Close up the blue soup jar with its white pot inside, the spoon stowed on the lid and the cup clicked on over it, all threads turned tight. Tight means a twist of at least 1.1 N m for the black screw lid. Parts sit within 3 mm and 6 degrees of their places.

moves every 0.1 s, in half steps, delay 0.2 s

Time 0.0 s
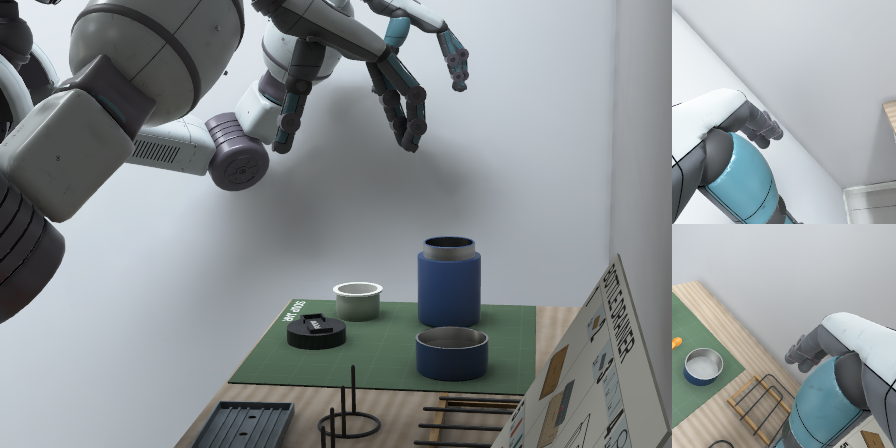C512 R503544562501600500599499516119t521486652i530630654m506630655e423555481 L535545730499600501401500484119t521513652i530370654m506370654e450577766

hold
B499498500
B498493500
B495485500
B493477500
B490471500
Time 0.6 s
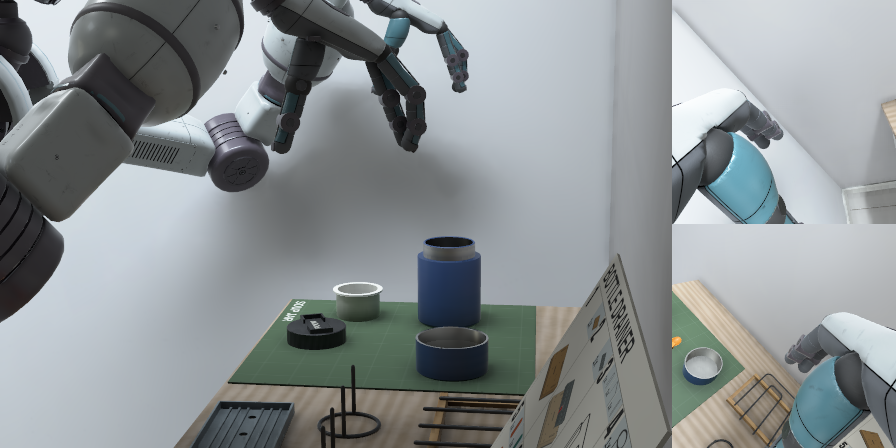C512 R503543561501600499599500516119t521486652i530630654m506630655e423555480 L535545729500600500401500484119t521513652i530370654m506370654e449577764

B489467499
B488466499
B489465500
B489467500
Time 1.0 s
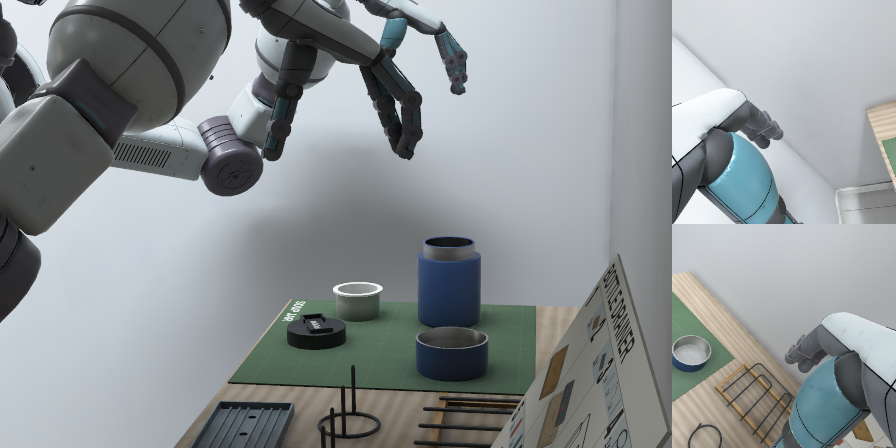C512 R500544545501600500599499515119t521486652i530630654m506630655e420555465 L532545713500600501401500485119t521513652i530370654m506370654e447577749

B490470500
B492476499
B494482500
B497489500
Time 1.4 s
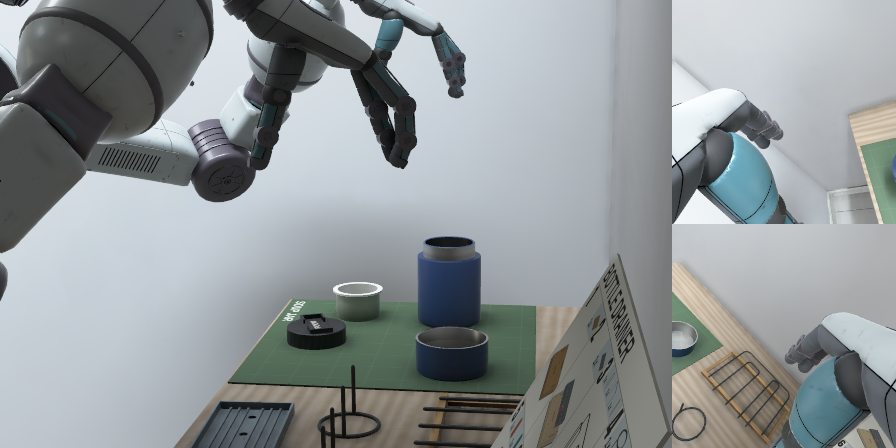C512 R498544533501600500599499515119t521486652i530630654m506630655e419555454 L530545701500600501401500485119t521513652i530370654m506370654e445577739

hold
hold
hold
hold
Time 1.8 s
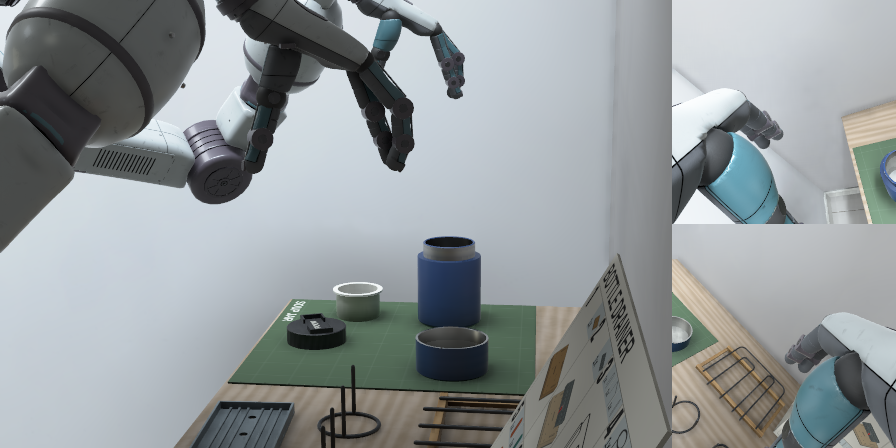C512 R497544529501600500599499515119t521486652i530630654m506630655e418555448 L530544697500600501401500485119t521513652i530370654m506370654e445577733

hold
hold
hold
hold
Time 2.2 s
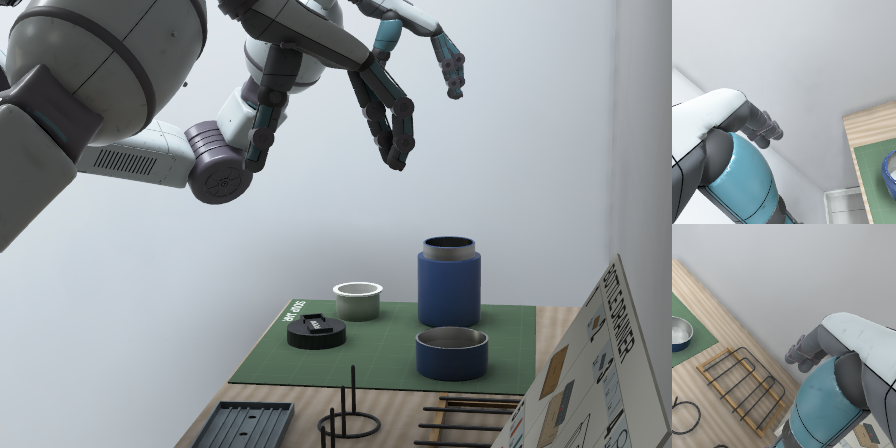C512 R497544530501600500599499515119t521486652i530630654m506630655e418555449 L530545698500600500401500485119t521513652i530370654m506370654e445577734

L490528488500498500500t500499500i500501500m500501500e480506520
L478556472500496500500t500496501i500504501m500504500e461510543
L467582461500494500500t500493501i500507501m500508500e445510559
L465592455498494500500t500492501i500507501m500510500e441502563
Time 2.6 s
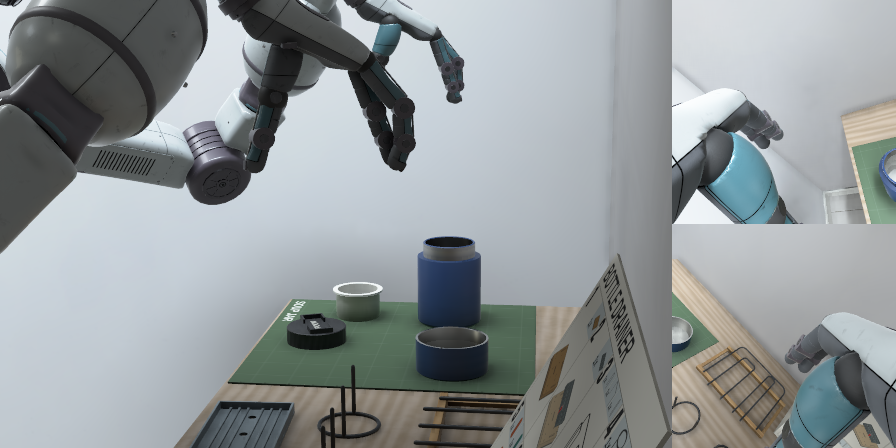C512 R498544530501600500599500515119t521486652i530630654m506630655e418555449 L529548696500600501401500484119t521513652i530372654m506370654e443578735

L463598451498494500500t500493500i500505500m500505500e441492561
L463598451498494500500i500504500m500504500e451502545
L463600451498494500500t500492501i500505501m500503500e462526521
L463602449498492500500t500499500i500501500m500501500e472548502
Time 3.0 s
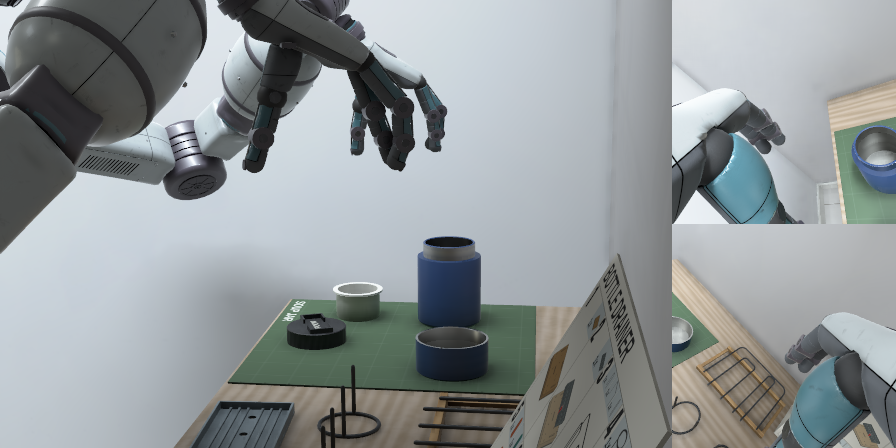C512 R498543530501600500599499515119t521486652i530630654m506630655e418555449 L521569686500600501402501479102t522503653i530380655m506380654e430578749

L463600451498492500500m500501500
L463598451498494502500i500499499
L465598453498494502500
L465594455498494500500
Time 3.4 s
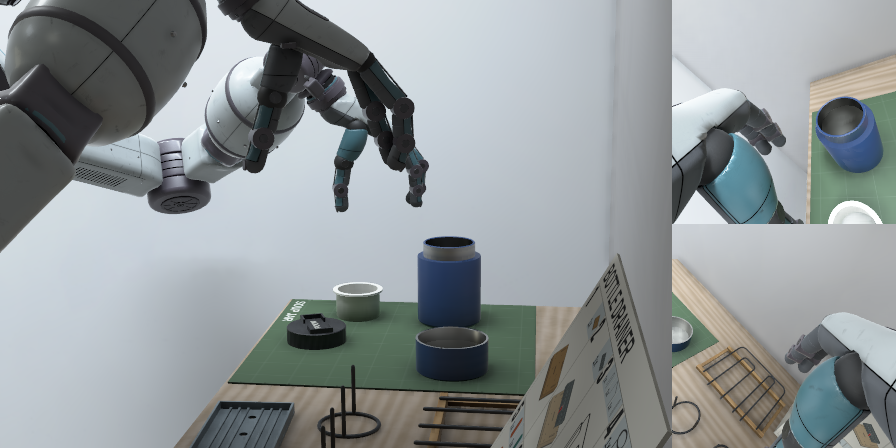C512 R498544530501600500599500515119t521486652i530630654m506630655e418555449 L514587677501600501403501474099t522501653i530382655m506381654e426586749

L471584460500494500500e482542490
L478566470500496500500
L488538484
L496514494
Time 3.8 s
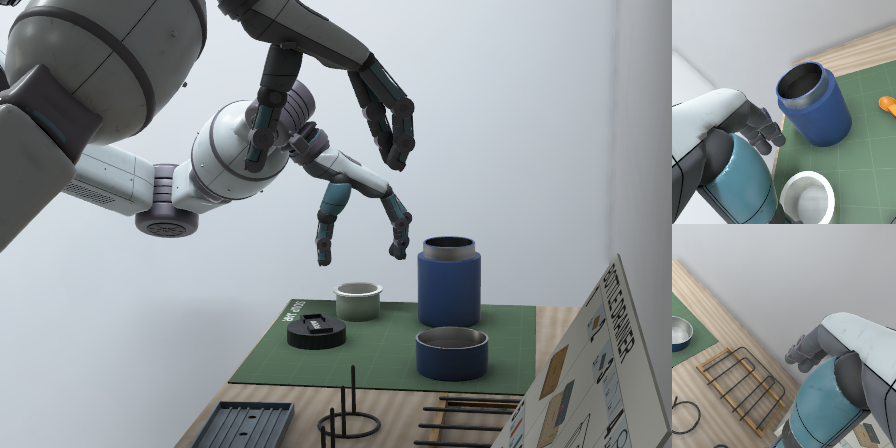C512 R498544530501600500599499515119t521486652i530630654m506630655e418555449 L507607667500600500405500470099t522502653i530382654m506382654e421598746

hold
L500500500
L500504502t500497500i500502500m500502500
L498518510t500494500i500506500m500505500
L496534516m500505500
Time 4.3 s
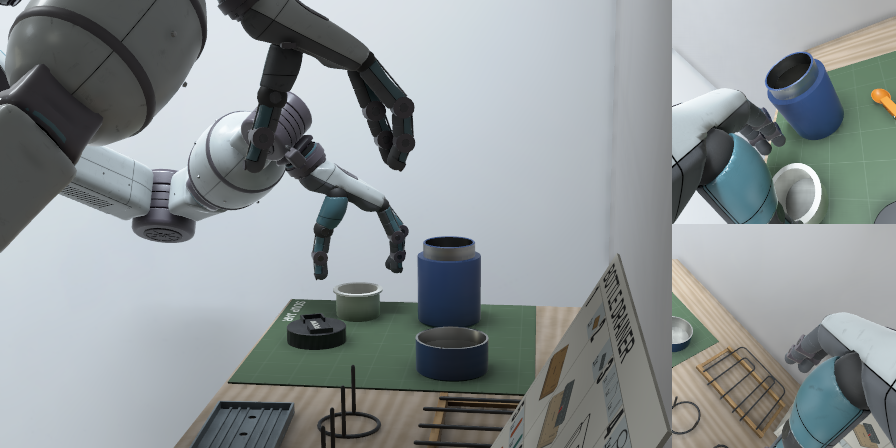C512 R498544530501600500599499515119t521486652i530630654m506630655e418555449 L506608667500600500405500470099t522502653i530382654m506382654e420599746

L496542514t500498500i500501500m500501500
L498538506t500492501i500505501m500503500
L500522500t499499500i500501500m500502500
hold
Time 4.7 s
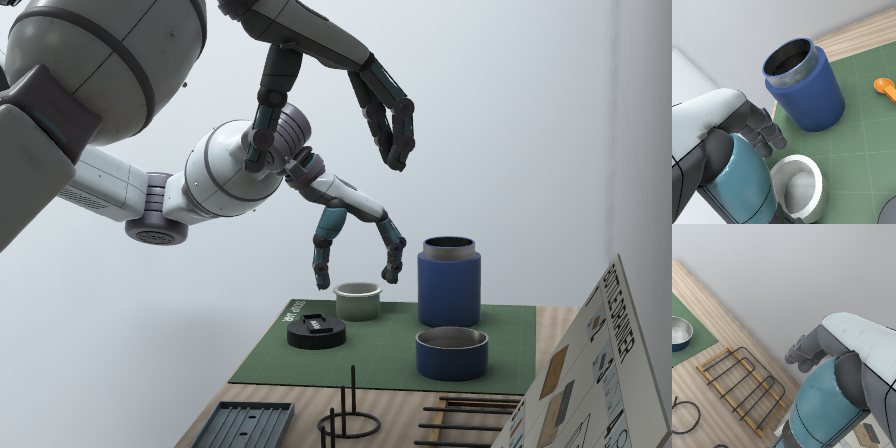C512 R498544530501600500599499515119t521486652i530630654m506630655e418555449 L506614669500600500405500470089t522496653i530387654m506386654e416601747

hold
Lt500502500
Lt500499500i500502500m500502500
Lt500495500i500506500m500505500
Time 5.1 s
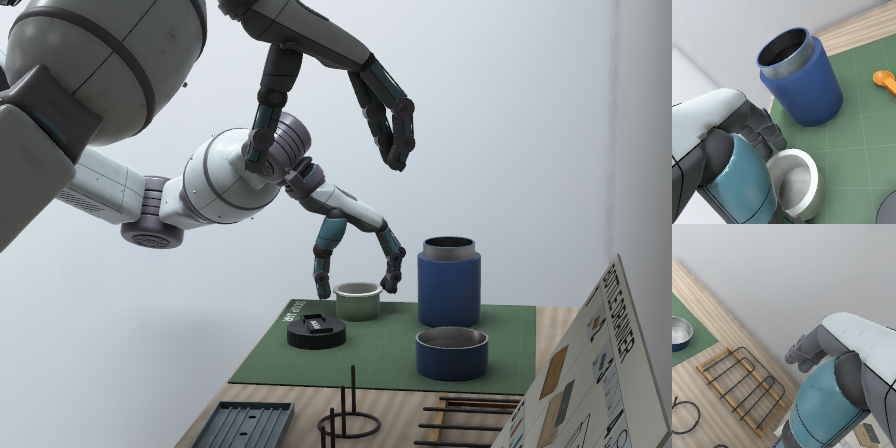C512 R498544530501600500599499515119t521486652i530630654m506630655e418555449 L506617669500600500405500470087t521496653i530388654m506388654e415602747

Lt500491500i500509500m500508500
Lt500489500i500510500m500510500
Lt500489500i500511500m500511500
Lt500499500i500501500m500499500
L500496500t501497500i500502500
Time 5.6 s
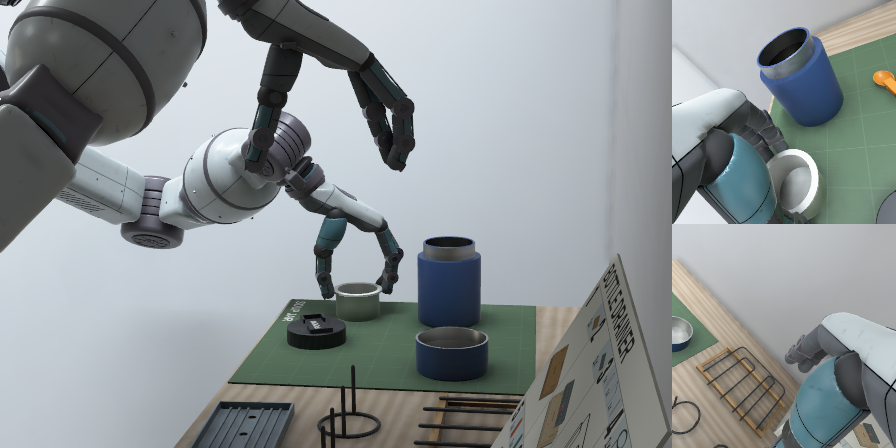C512 R498544530501600500599499515119t521486652i530630654m506630655e418555449 L506617669500600500405500470070t521489653i530396655m506399655e415602747

L500476500t501497500i500501500
L500450500t501494500i500504500m500501500
L500422500t500495500e534466497
L502404498e542456495
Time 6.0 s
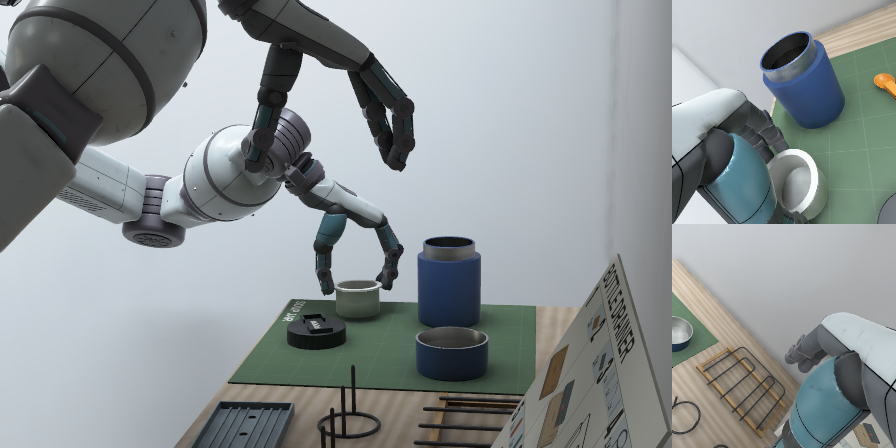C512 R498544530501600499599499515119t521486652i530630654m506630655e418555449 L506614669500600500405500470073t521489653i530396655m506395655e416602747

L504394498e546432503
L512394496500502502500e548400517
L536404489500504502500e554394509
L564412481500506500500e562420481
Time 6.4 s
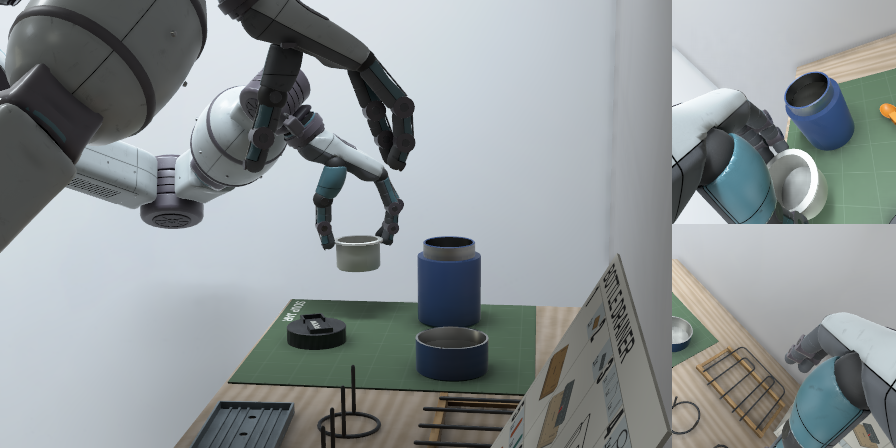C512 R498544530501600499599499515119t521486652i530630654m506630655e418555449 L507592668500600500405500470071t521488653i530396655m506397655e426587748

L588432471500508500500e567452457
L601452466500508500500e565468447
L607476464500508500500e561478443
L603494466500508498500e551486445
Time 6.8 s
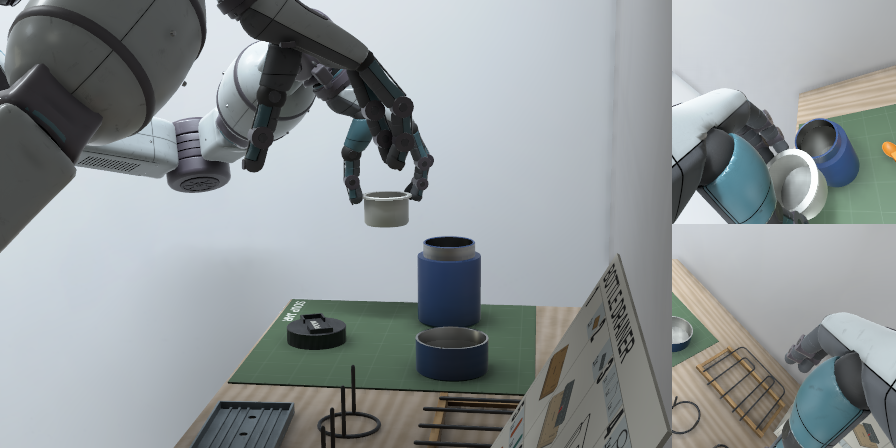C512 R497544530501600499599499515119t521486652i530630654m506630655e418555449 L520578664499600500403499474071t521488653i530396655m506397655e436576744

L582524475500506498500e531506459
L554540485500504496500e512516478
L526536494e500516494
L508518498
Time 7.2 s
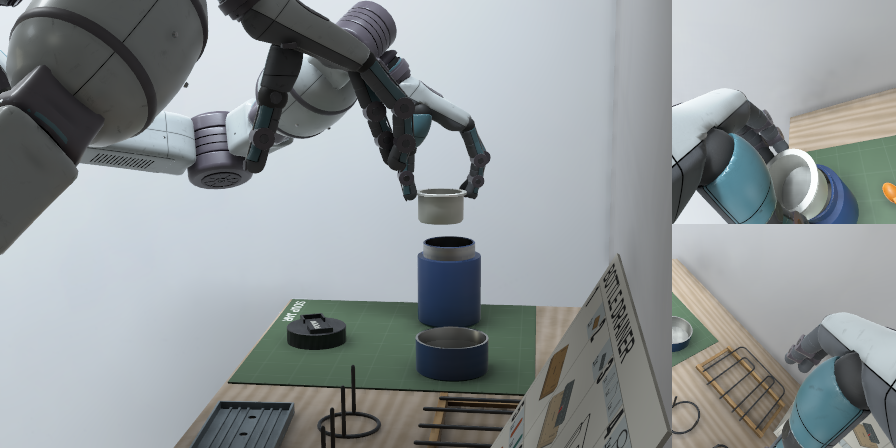C512 R498544530501600499599500515119t521486652i530630654m506630655e418555449 L540580658499600500402499479071t521488653i530396655m506397655e447573732

hold
hold
L498516508
L498532514
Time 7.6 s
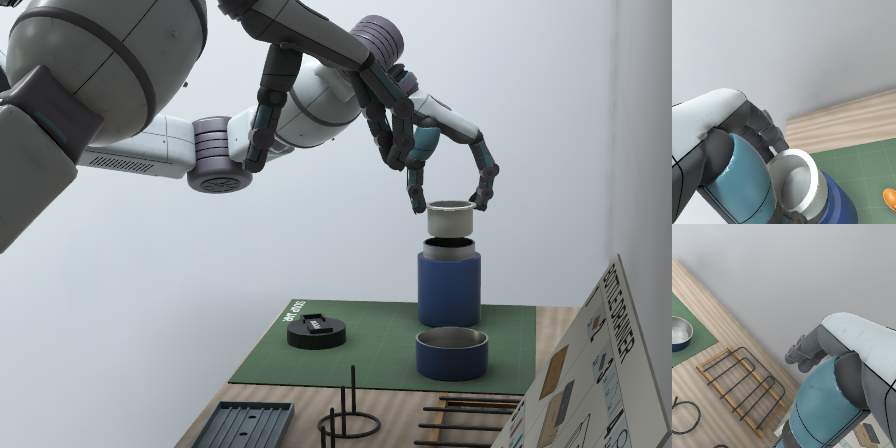C512 R497544530501600500599499515119t521486652i530630654m506630655e418555449 L541582657500600500402500479071t521488653i530396655m506397655e447574732

L498542514
L498540508
L498538502
L500538500t502496500i499505500
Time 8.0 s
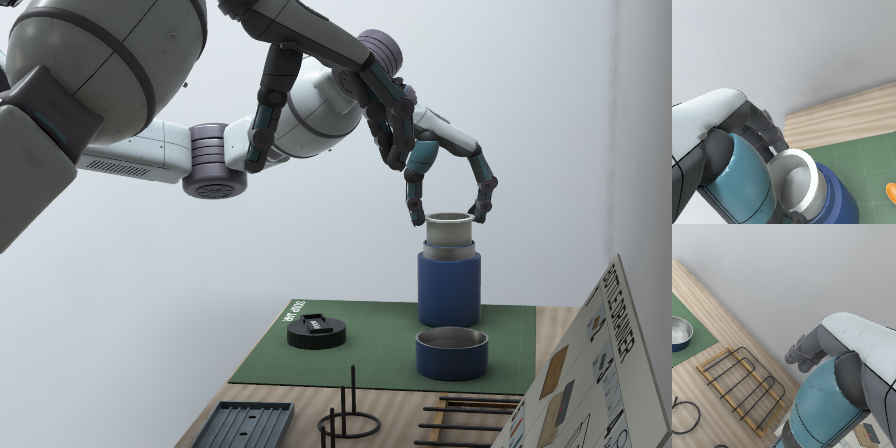C512 R498544530501600500599499515119t521486652i530630654m506630655e418555449 L541588660500600500402500479071t521488653i530396655m506397655e445577734

L500534498
L500526500
L500514500
hold
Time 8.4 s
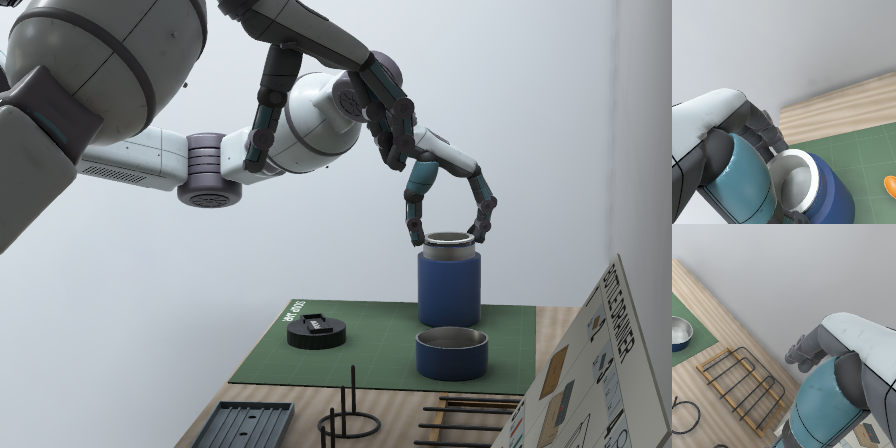C512 R498544530501600500599499515119t521486652i530630654m506630655e418555449 L541595660500600500402500479071t522488653i529396655m506397655e442581734

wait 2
Lt500497500i500503500
Lt500499500i500501500
Lt500501500i500499500
Lm500499500
Lt500501500i500499500m500498500
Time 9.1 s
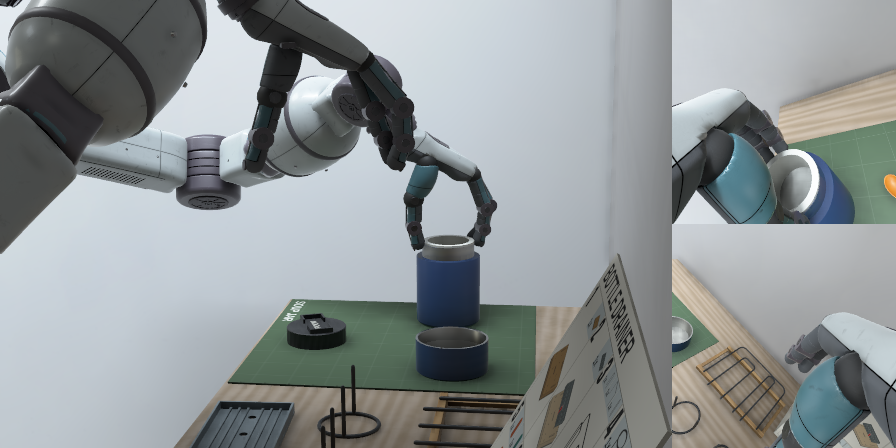C512 R497544530501600500599499515119t521486652i530630654m506630655e418555449 L541596660500600500402500479073t522489653i529395655m506397655e442582734

Lt500501500i500499500
Lt500503500i500497500m500496500
Lt500505500i500496500m500496500
Lt500504500m500496500
Lt500502500m500497500
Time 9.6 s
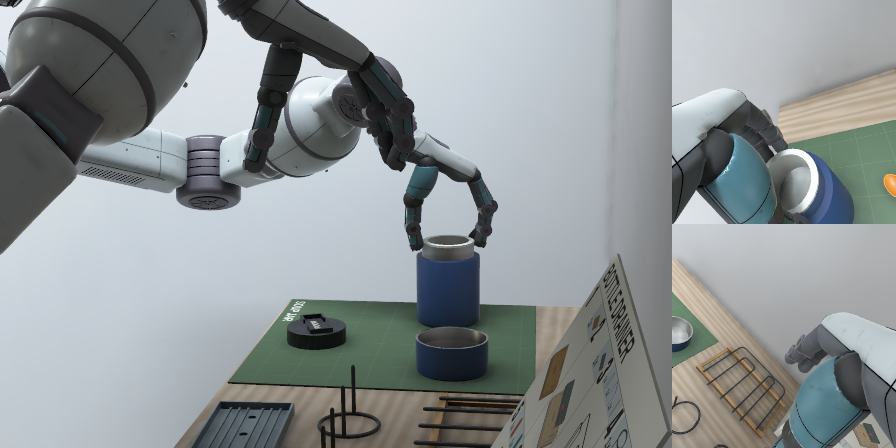C512 R498544530501600500599499515119t521486652i530630654m506630655e418555449 L541597660500600500402500479078t522492653i529393655m506394655e442582734

L500496500i500499500m500497500
L500474500t500504500i500496500m500495500
R500502506500502500500t500501501i500499501m500498500 L500450500498502500500t500501500i500498500m500498500e510472502
R497514536500514500500t500505501i500495501m500495500 L500450502490502500500t500504500i500496500m500496500
R495530570500526500500e563510531 L500464506480504498500t500506500i500494500m500494500
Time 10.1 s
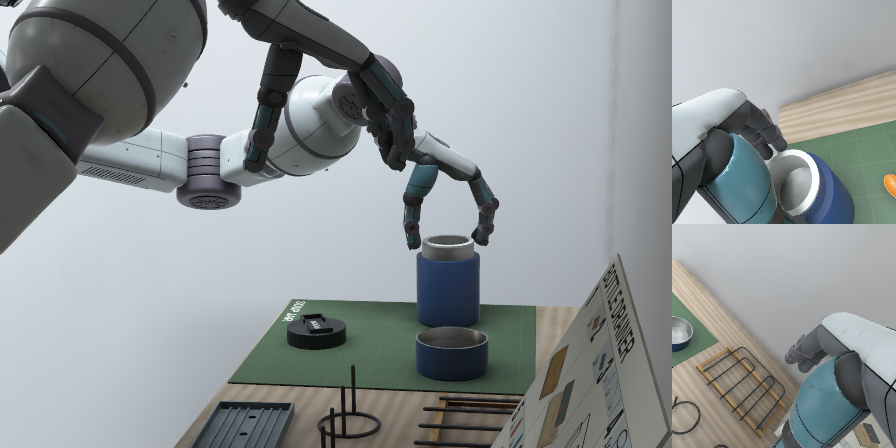C512 R498544530501600500599499515119t521486652i530630654m506630655e418556449 L541593660500600500402500480087t522496653i529388655m506388655e443580734

R496540596500534500500t500506501i500496500m500495500e577494539 L500480510474504498500t500509500i500490500m500491500
R496542602498538500500i500501499m500496500e583478543 L502478514472506498500t500511500i500491501m500489500
R494542602498538500500i500504498e593474555 L500476516472506498500t500511499i500493500m500489500
R492540596500536500500i500505498e593466565 L500480516472506498500t500508499i500493499m500491500
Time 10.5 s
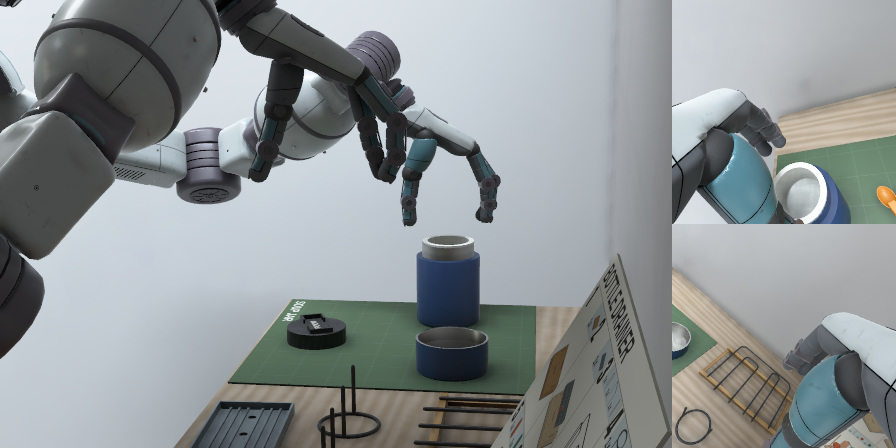C512 R497549541500600500600500500111t521491653i530620656m506625654e428556454 L541587660501599489402499482100t522502653i529382655m506382655e441580737

R493536584500532500500i500505498e581466559 L500488516476504498500
R495532572500528500500i500505498e563452547 L502494520478504498500
R495530568500526500500t500504501i500504499m500497500e553430543 L502498520480504498500
R493532570500526500500t500499500i500509498m500499500e551414549 L500504520480504498500
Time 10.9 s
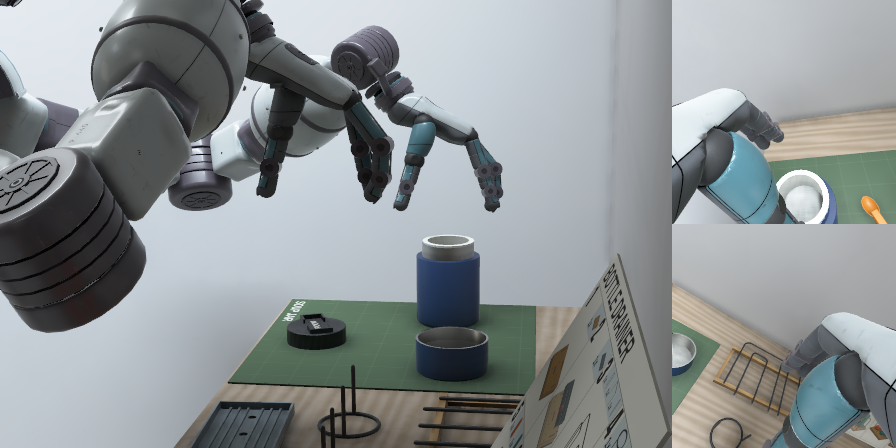C512 R496557561500600499597499474105t521495654i529618657m506622654e447550466 L541583662501596471401497487119t522514652i530372654m506370655e436583741

R495532574500528500500i501505498m500501500e555408563 L500508522478504498500
R495536582500532502500t500498499e561406579 L502510526476504496500e480514510
R495542590500534500500m500501500e566410599 L502518526474504498500e466534513
R496544596500536500500t500509501i500497501m500496500e568416615 L502518526472504498500
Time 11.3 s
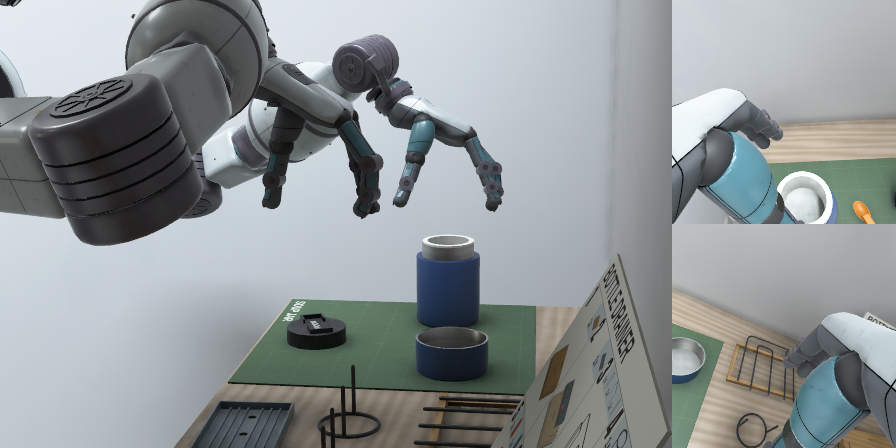C512 R495565578501600499588499453108t521494654i530623655m506622654e461529481 L541583666501589455401496491119t522514652i530371654m506370655e429588745

R494544598500538500500t500499500i500500499m500499500e566430627 L502520524470506498500
R494542598500538500500i500500499m500501500e556428633 L502520524472506496500
R494544596500538500500e542420641 L502524522472504496500
R494544596500538500500t500499499e530416644 L502522520472504498500
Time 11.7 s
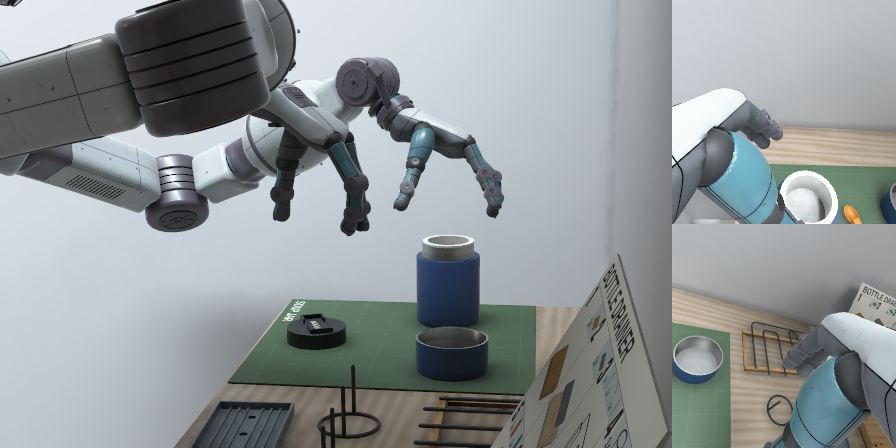C512 R494572595500600500576500434102t521498654i530621656m506620654e472517500 L542585670500581441400496495119t522514652i530371654m506370655e424594746

R494544596500538500500e518416648 L502522520472506498500
R494546596502536500500e506422652 L502522520472506498500
R496546594502536500500e498436650 L502526520472506498500
R495552586500536500500e504476634 L502524520472504498500
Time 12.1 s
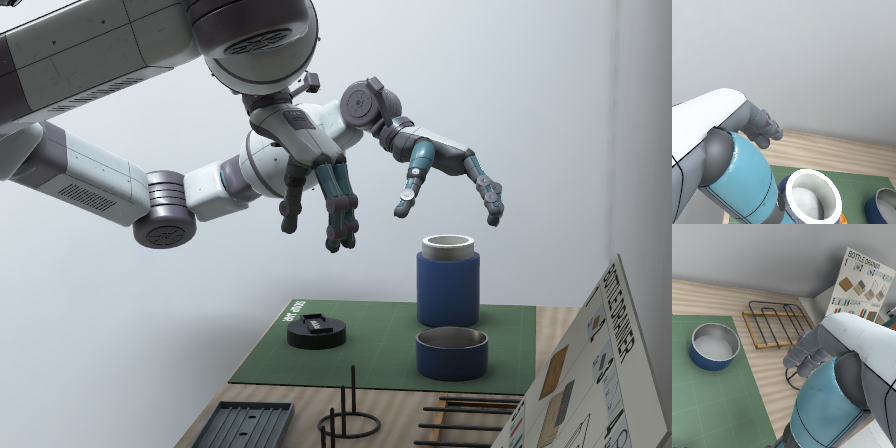C512 R492583617500600499552499415108t521494653i530622654m506622654e479497538 L542590674498566425400497500119t522514652i530371654m506370655e417603745

R495560576500532500500e514516608 L502524518472504498500
R497574552502522500500 L502524516472506498500
R500584524 L504524514474506498500
R500584502 L502522512476504498500
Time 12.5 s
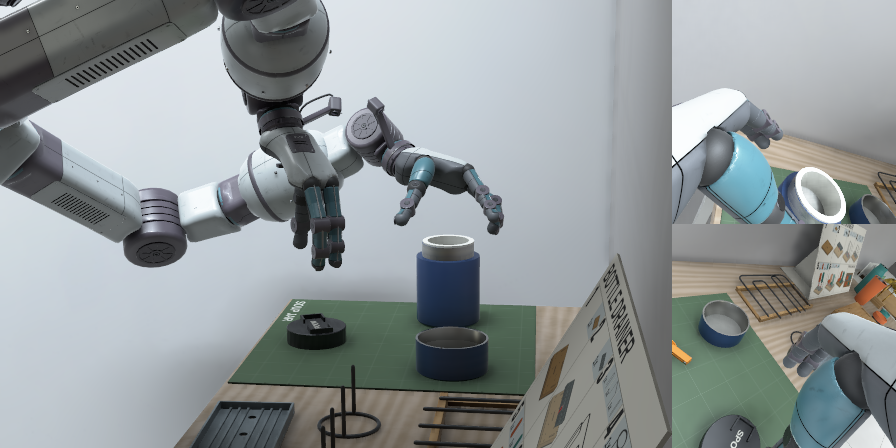C512 R491593633500600499532499405108t521494653i530622654m506622654e480495558 L542594677496552414400498504119t522514652i530371654m506370655e414609743

R500572496 L502518508480504498500
R498548498 L500512506486502498500
R498524500
hold
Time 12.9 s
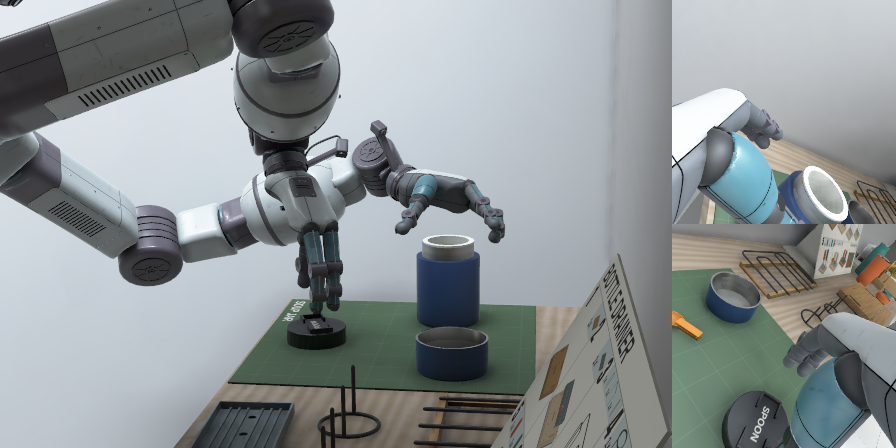C512 R491611636500600500528500404108t521494653i530622654m506622654e484507564 L543598680493535407400501508119t522514652i530371654m506370655e413617737

hold
hold
hold
L500500502
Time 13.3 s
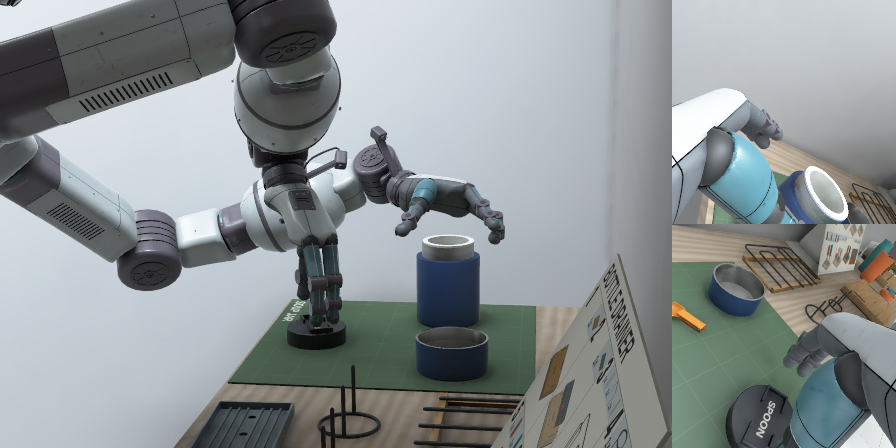C512 R491612636500600500528500404108t521494653i530622654m506622654e484507564 L542598680493534406400501508119t522514652i530371654m506370655e412617737

hold
hold
hold
hold
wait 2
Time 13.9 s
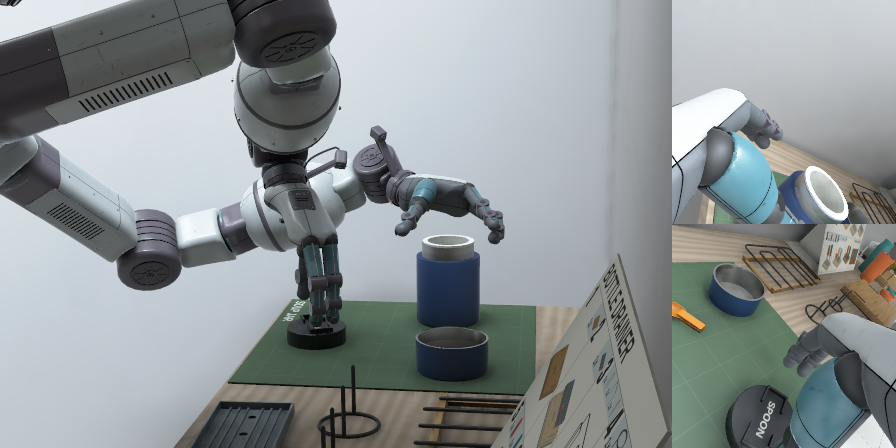C512 R491612636500600500528500404108t521494653i530622654m506622654e484507564 L542598680493534406400501508119t522514652i530371654m506370655e412617737

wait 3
R500516508t500504500i500496500m500498500
R500532514t500503501i500498501m500499500e502514526
R498542512t500511501i499493501m500496500e504520524
R500538506t500502500i500498500m500499500
R500534498t500501500i499500500
R500526498t500496499i500502499m500498500
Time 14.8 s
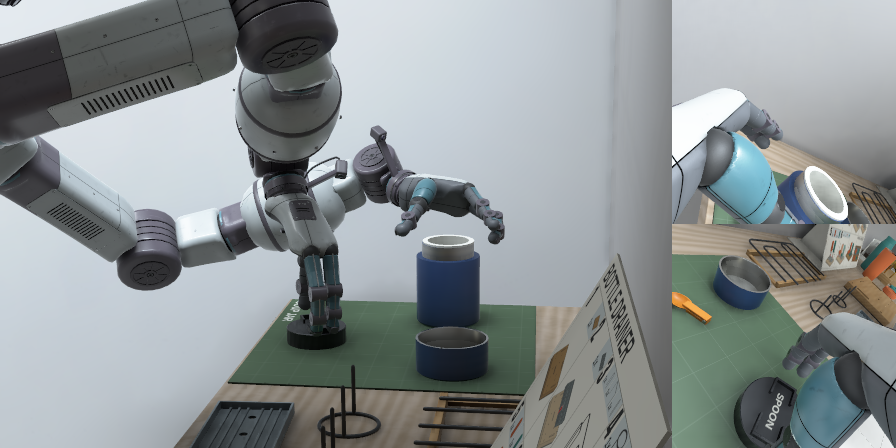C512 R491619638500600500528500404097t522501654i530617655m506620654e485511568 L543598680493534406400501508119t522514652i530371654m506370655e412617737

R498516500t500498500
hold
hold
hold
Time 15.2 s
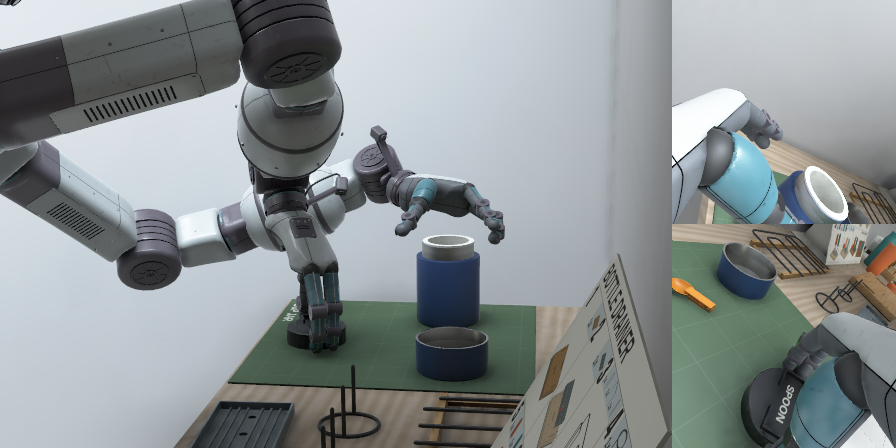C512 R491623638500600500528500404099t521498653i530618654m506618654e486514569 L543598680493534406400501508119t522514652i530371654m506370655e412617737

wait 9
Ri500498501
Rt500503500i500494501m500496500
Rt500506500i500491500m500493500
Rt500509500i500489500m500490500
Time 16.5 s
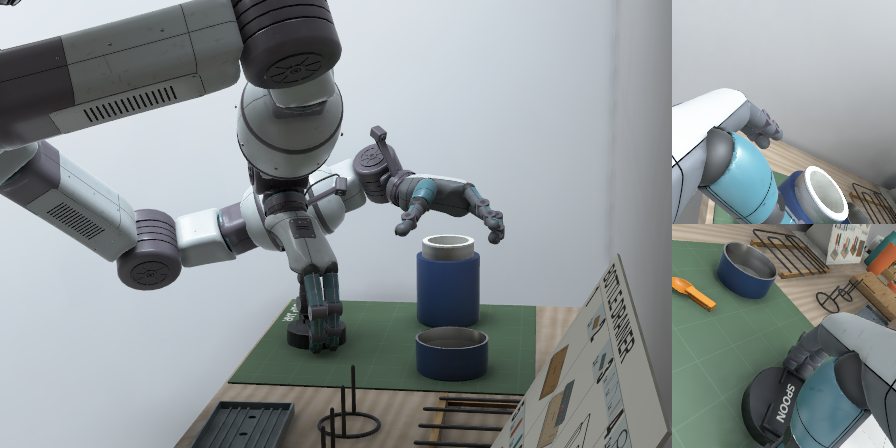C512 R491623638500600500528500404099t521498653i530618654m506618654e486513569 L543598680493534406400501508119t522514652i530371654m506370655e412617737

Rt500511500i500490500m500489500
Rt500506500i501500500m500495500
Rt500513500i500491500
Rt501528499i500481499m500495499
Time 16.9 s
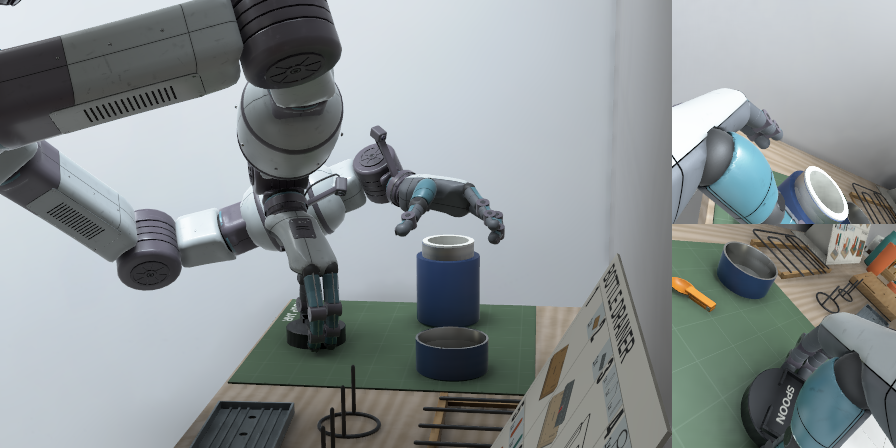C512 R491623638500600500528500404082t521505653i530608655m506608654e486513569 L543598680493534406400501508119t522514652i530371654m506370655e412617737

Rt502539496i499472498m500489499
R500486500500496500500t503537496
R502464500500490500500t503539494i499470496m500486498
R502446500500480500500
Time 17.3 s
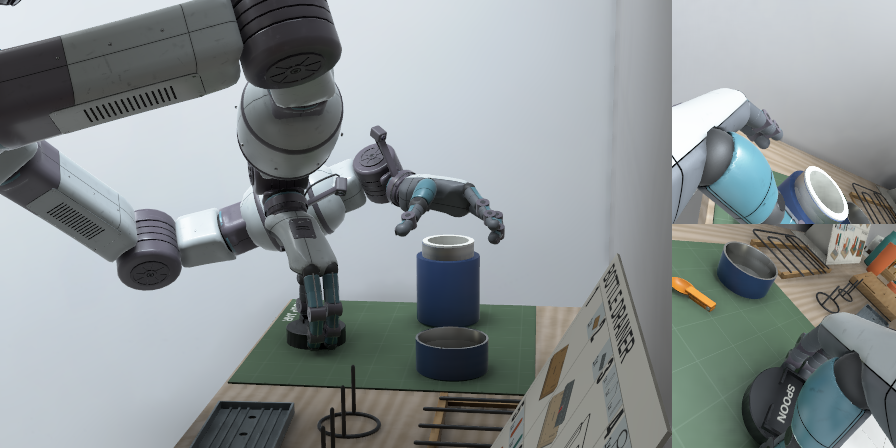C512 R491623638500600500528500404078t521508654i530608655m506606654e486513569 L543598680493534406400501508119t522514652i530371654m506370655e412617737

R504440502500470500500t504540494
R508438502500464500500m501488498
R512438506500462500500
R516440508500462500500e482450476
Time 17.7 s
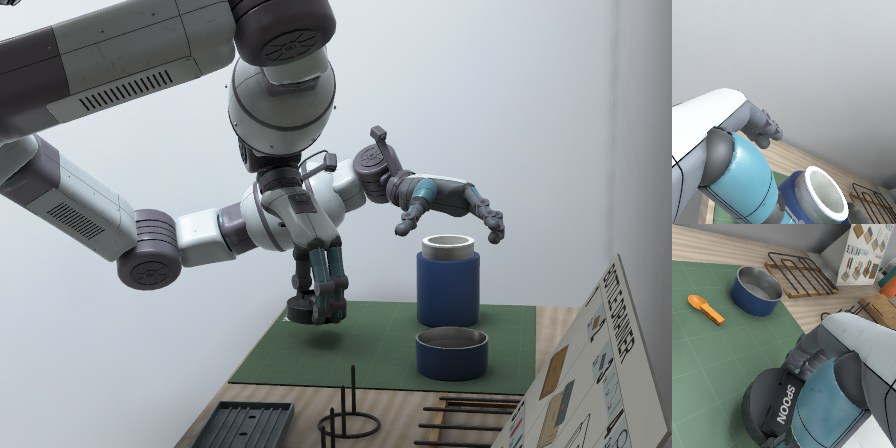C512 R492611639500600500547500412078t521507653i530607655m505605654e484504564 L542598680493534406400501508119t522514652i530371654m506370655e412617737

R522442510500462500500
R526444512500462500500
R532446515500462500500
R538452517500462500500 L500516492
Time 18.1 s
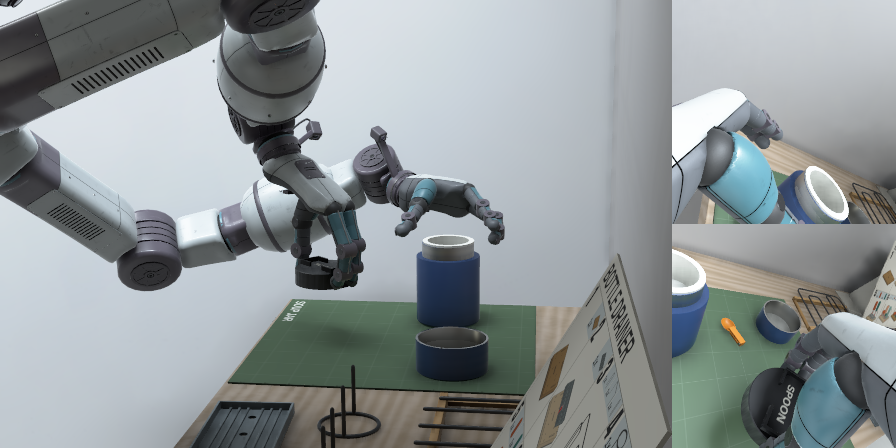C512 R496599641500600500569500428078t521507653i530607655m506605654e480495559 L542598680493534406400501508119t522514652i530371654m506370655e412617737

R542458519500462500500 L500538482
R544462521502462500500 L498560470
R548466521502462500500 L495568462
R550472523502462498500e496494476 L495566452
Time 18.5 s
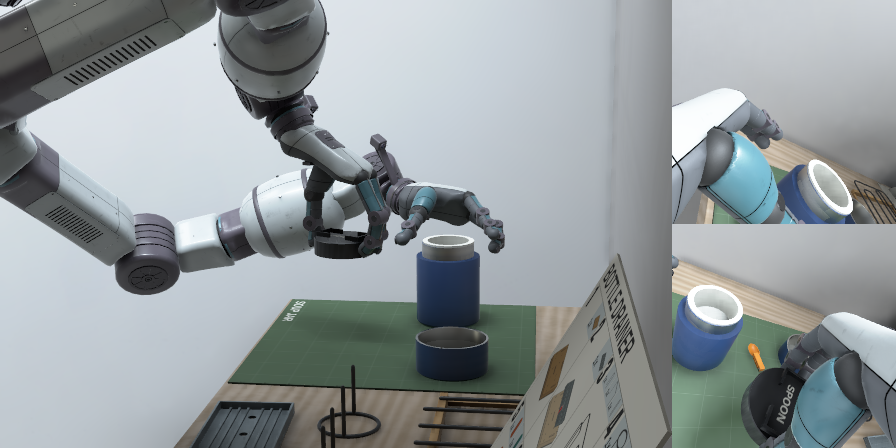C512 R504589645499600499586500449078t521507653i530607655m506605654e478492553 L542604677493534406400501508119t522514652i530371654m506370655e411620735

R554478525502462498500e498498478 L495554442
R554482525502462500500e500502478 L495540438
R556488525502462500500 L495530438
R556492525502462500500 L497520448
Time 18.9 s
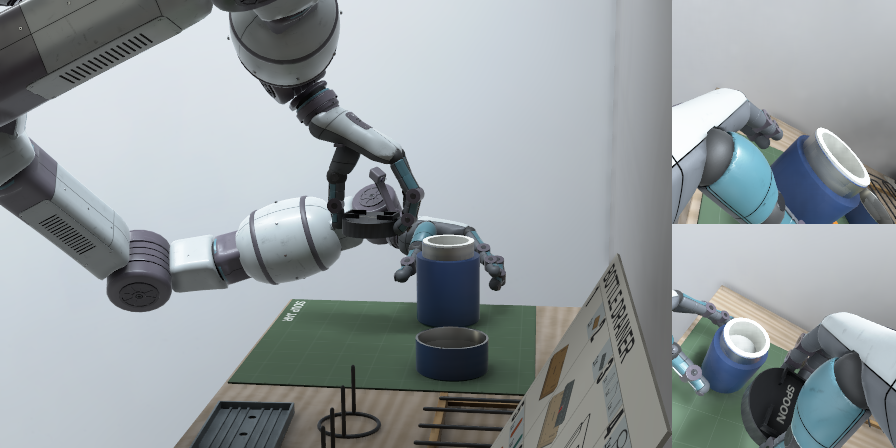C512 R515584649500600499597500475078t521507653i530607655m506605654e478491549 L541616666493534406400501508119t522514652i530371654m506370655e409626729

R556498525502462500500 L497516462
R558500527502462500500 L498506478e500502498
R556504529502462500500 Lt500496502i500502501
R556508527502462500500 L500500500t500493502i500507501m500504500
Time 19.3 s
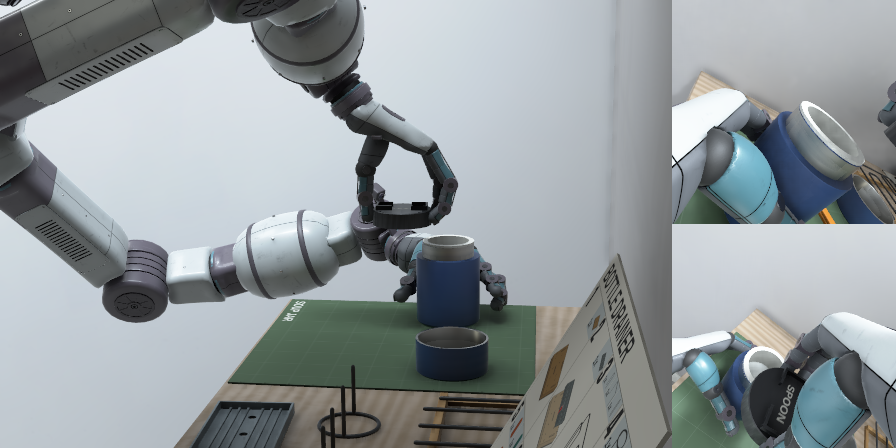C512 R525583654500600499600500499078t521507653i530607655m506605654e479494546 L541619658493534406400501508119t522514652i530371654m506370655e409629726

R554514527504464500500 Lt500490501i500510501m500507500
R548518521504468498500 Lt500490500i500511500m500510500
R536524517502472498500 L500500500t500490500i500510500m500511500
R522518510502480500500 Lt500490500i500510500m500511500
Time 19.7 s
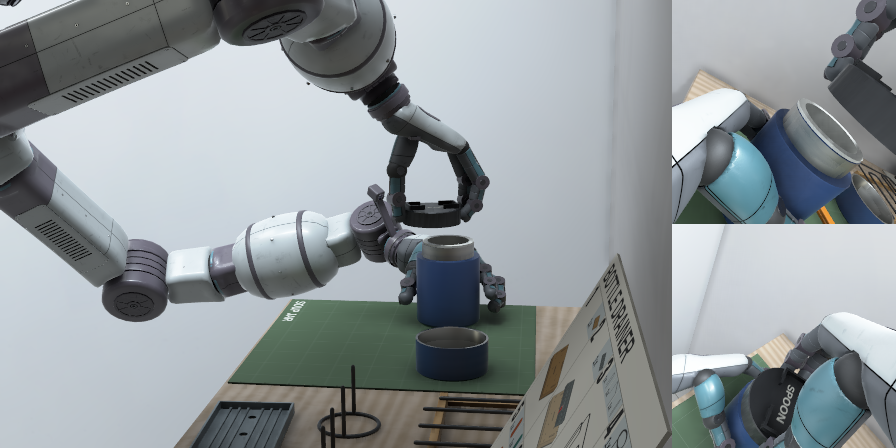C512 R538585660500600499596500527078t521507653i530607655m506605654e482502545 L541619657493534406400501508103t522503654i529381655m506377655e409629726

R510510506 Lt500501500i500511500m500511500
Li500511500m500511500
Lt500499500i501500500m500499500
Lt500479500i500505500m500501499
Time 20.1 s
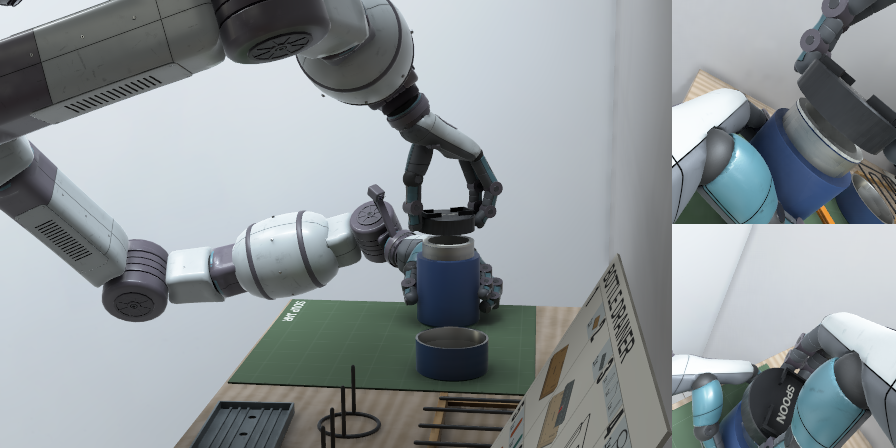C512 R541587661500600500593500536078t521507653i530607655m506605654e483505544 L541619657493534406400501508090t522501653i529392655m506389655e409629726

Lt501462499i500514500m500505499
Lt502456496i499524499m500513499
Lt502461496i500526499m500515499
Lt502460495i500528498m500517498
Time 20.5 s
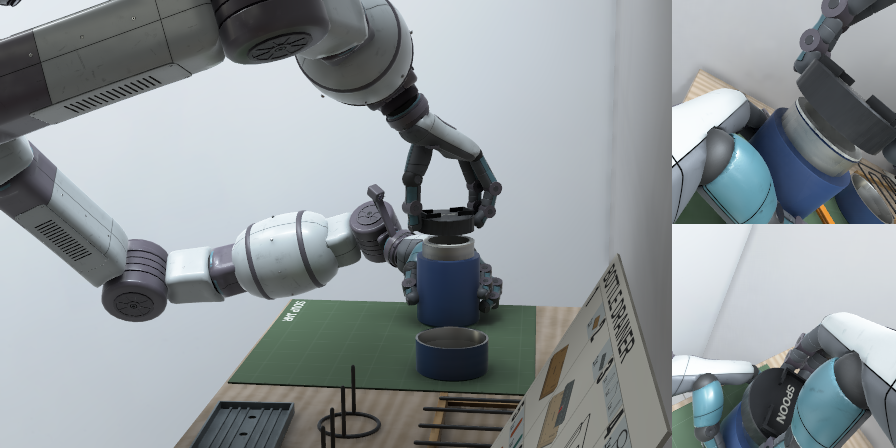C512 R541587661500600500593500536078t521507653i530607655m506605654e483505544 L540619657493534406400501508085t522494653i530390654m506387654e408629727

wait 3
R500502498
R502508492e498498492 L500504500
R502518484e500504490 L500508500
R502524486e502508492 L500512500
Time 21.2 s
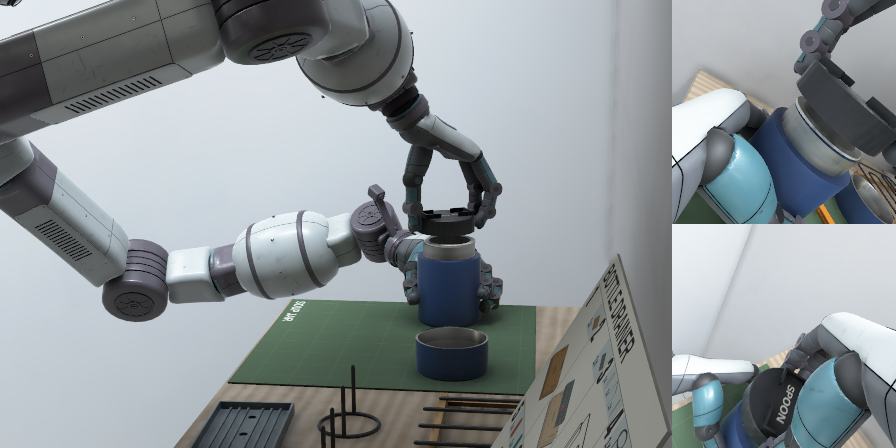C512 R541588661500600500593500536078t521507653i530607655m506605654e483505544 L541619657493534406400501508084t522494653i530391654m506388654e409629726

R502528492e504514496 L500516500
R502526500e504512502 L500518498
R502530500e504512504
hold
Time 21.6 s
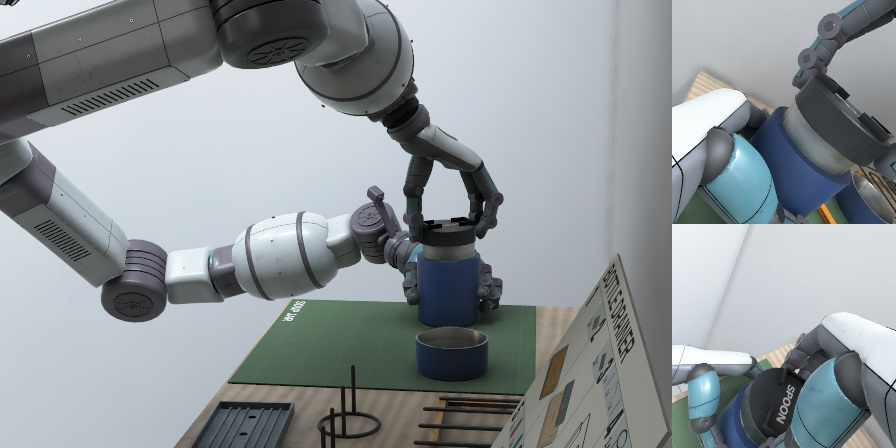C512 R541591659501600501593499536078t521507653i530606654m506605654e483507542 L540620657494534406400502508084t524494653i531391654m506388654e409629726

Rt502541494i499473497 L502518498
hold
hold
R502512500
R502498500
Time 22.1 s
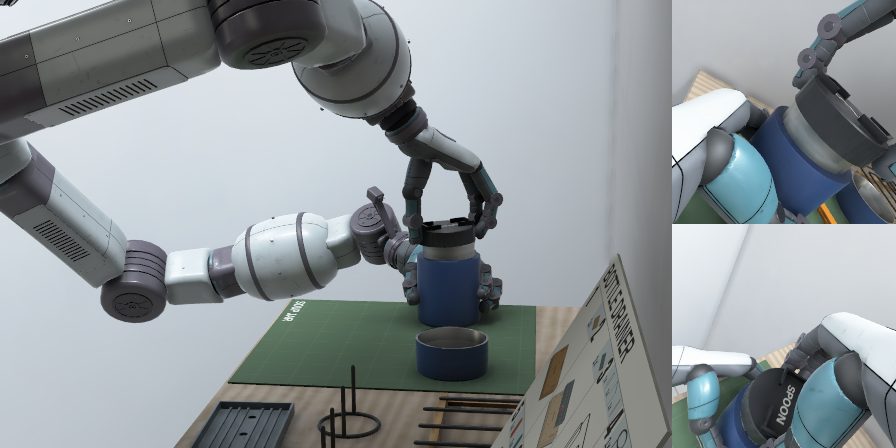C512 R541592659502600501593497536078t521506653i530606654m506604653e483507542 L540620658494534406400502508084t524494653i531391654m506388654e409629726

R504484500
R504474502
R502478502 Lt497460495m500515499
hold
